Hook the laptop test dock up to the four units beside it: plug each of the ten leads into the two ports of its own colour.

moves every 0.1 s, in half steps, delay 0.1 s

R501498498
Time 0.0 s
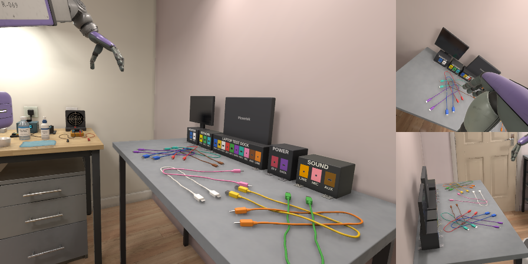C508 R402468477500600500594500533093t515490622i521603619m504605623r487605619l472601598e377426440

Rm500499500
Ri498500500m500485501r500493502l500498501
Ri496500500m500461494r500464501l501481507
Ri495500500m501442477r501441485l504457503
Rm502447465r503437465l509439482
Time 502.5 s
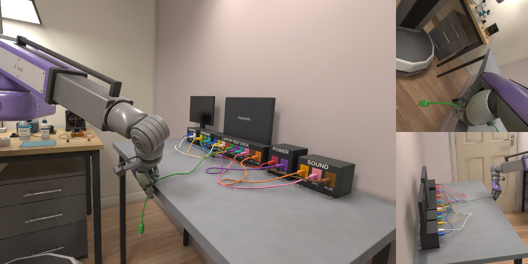C508 R466566392527594521439500579000t516542624i516559622m506538588r491531579l481533571e452510372

Ri499503501
Ri500498500
Rt499503498i501496499
Rt499502499i501495499
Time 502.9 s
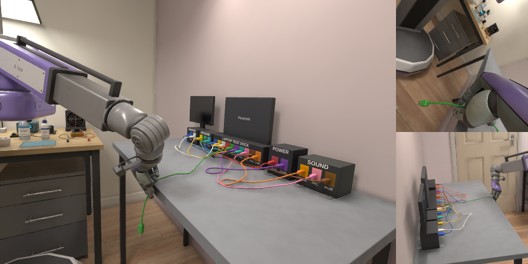C508 R466566392527594521439500579000t516541623i516562622m506538588r491531579l481533571e452510372

hold
Rt499501499i499504501
hold
Ri499502500
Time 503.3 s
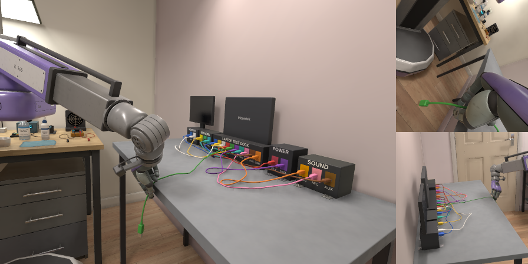C508 R466566392527594521439500579000t516540623i516560622m506537587r491531579l481533571e452510372

R500500500t499501499i500496499
R499500502499500497500i500497500
R499502502t499500500i499503501
Ri499504501
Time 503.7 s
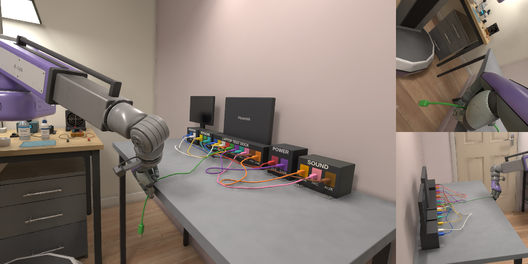C508 R466566392528594521439501579000t516540622i516559622m506537587r491531579l481533571e451510372

Ri500499500
Ri501496499
Ri501495499
hold
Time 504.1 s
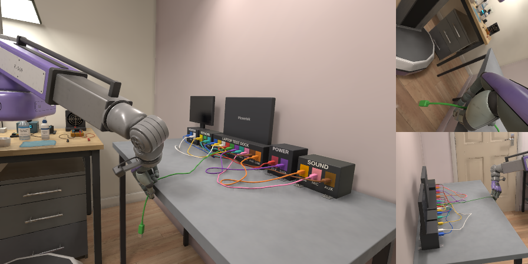C508 R466567392528594521439501579000t515539623i516559622m506537587r491531579l481533571e451510373

Ri499505501
Ri499504501
Ri500499500
hold
Ri501496499
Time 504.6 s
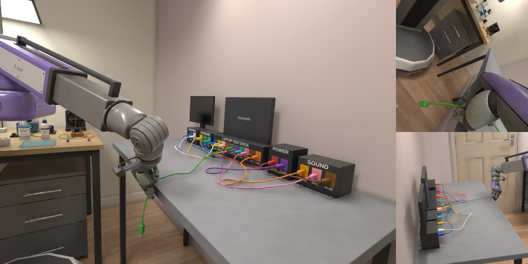C508 R466567392528594521439501579000t515539623i516561622m506537587r491531579l481533571e451510373

Ri501496499
R497498501502500501500
Ri500499500
hold
